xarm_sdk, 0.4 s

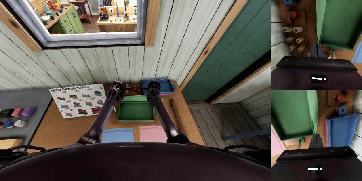R 545 -121 167, 21 0 -98, 98 -1 21, 2. L 545 113 168, 21 0 -98, -98 1 -21, 2. Base. Head 0 54. Camera 129 0 842, 58 0 -82, 0 -100 0
right.set_servo_cartesian([545.5, -120.8, 167.4, 167.6, -0.1, 89.6])
right.set_gripper_position(17)
left.set_servo_cartesian([545.2, 113.2, 168.2, -167.6, -0.2, -90.4])
left.set_gripper_position(18)
base.move(0.0, 0.0, 0.0)
head.move(-0.1, 54.5)

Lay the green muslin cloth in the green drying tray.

right.set_servo_cartesian([527.6, -120.6, 149.5, 167.2, -0.1, 89.6])
right.set_gripper_position(39)
left.set_servo_cartesian([527.2, 113.6, 150.3, -167.1, -0.2, -90.4])
left.set_gripper_position(42)
base.move(0.0, 0.1, 0.0)
